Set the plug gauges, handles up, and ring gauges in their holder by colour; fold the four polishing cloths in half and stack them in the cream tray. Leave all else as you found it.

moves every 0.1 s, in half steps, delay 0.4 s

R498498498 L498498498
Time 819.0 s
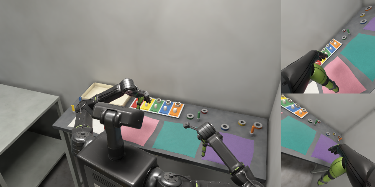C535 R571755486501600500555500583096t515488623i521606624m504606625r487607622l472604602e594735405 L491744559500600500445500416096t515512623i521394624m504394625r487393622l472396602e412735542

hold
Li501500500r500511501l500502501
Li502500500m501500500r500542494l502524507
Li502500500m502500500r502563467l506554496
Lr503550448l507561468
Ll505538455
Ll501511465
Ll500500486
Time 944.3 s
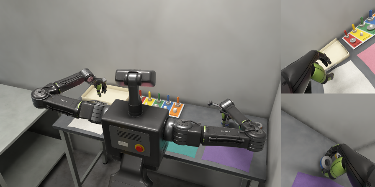C535 R614781565500600500551500586040t515518624i524573626m506574625r490541557l478541551e616726469 L423756613500600500465500406029t515475625i524432625m506431626r490460566l479461560e359709537

R422496540
R423498538500502500500
R421496537500502500500
R422496540500504500500
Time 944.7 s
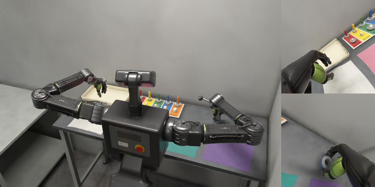C535 R600778572500600500553500585040t515518624i523573625m506574625r490543556l478542551e616726478 L423756613500600500465500406029t515475625i524432625m506431626r490460566l479461560e359709537

R422496540
R423496538500502500500
R423496536500502500500
R423496536500504500500
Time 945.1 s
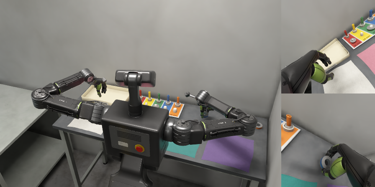C535 R583778581500600500555500584040t515518624i523573625m506574625r490543556l478542551e615728495 L423756613500600500465500406029t515475625i524432625m506431626r490460566l479461560e359709537

R423496538e454498582
R423496538502502500500e453496573
R425496538
R425498538500502502500
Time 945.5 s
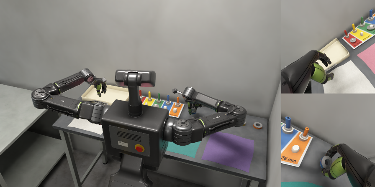C535 R564777591500600499557500582040t515518624i523573625m506574625r490543556l478542551e606729518 L422756613500600500465500406029t515475625i524432625m506431626r490460566l479461560e359709537

R425500538
R426498540
R433498539
R438498534
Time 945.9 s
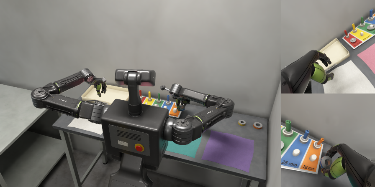C535 R549777599500600500558500582040t515518624i523573625m506574625r490543556l478542551e598729530 L422756613500600500465500406029t515475625i524432625m506431626r490460566l479461560e359708537

R451502526
R467506517
R483512507
R494514501
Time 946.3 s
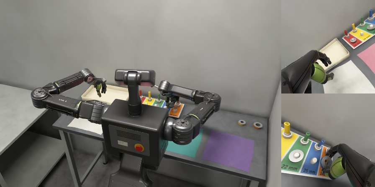C535 R533778608500600499558501581040t515518624i523573625m506574625r490543556l478542551e584729543 L422756613500600500465500406029t515475625i524432625m506431626r490460566l479461560e359708537

R500512498t501522495
R502504498
R502500498
hold
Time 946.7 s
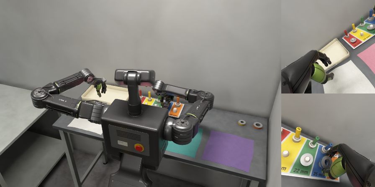C535 R527781611500600499558501581040t515518624i523573625m506574625r490543556l478542551e576731548 L422756613500600500465500406029t515475625i524432625m506431626r490460566l479461560e359709537

hold
hold
hold
hold
R501496496
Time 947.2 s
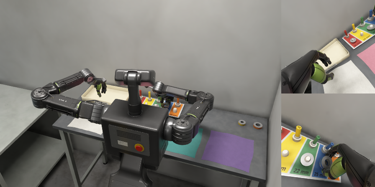C535 R527782612500600500558501581040t515518624i523573625m506574625r490543556l478542551e576731548 L422756613500600500465500406029t515475625i524432625m506431626r490460566l479461560e359709537

R503496494
R503496496
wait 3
R500500498
R500504498
R500506498
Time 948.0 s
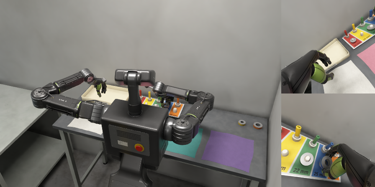C535 R527782611500600500558501581040t515518624i523573625m506574625r490543556l478542551e577731548 L422756613500600500465500406029t515475625i524432625m506431626r490460566l479461560e359709537

R500508498
R500508498
R500506498
R503506496
R503506496
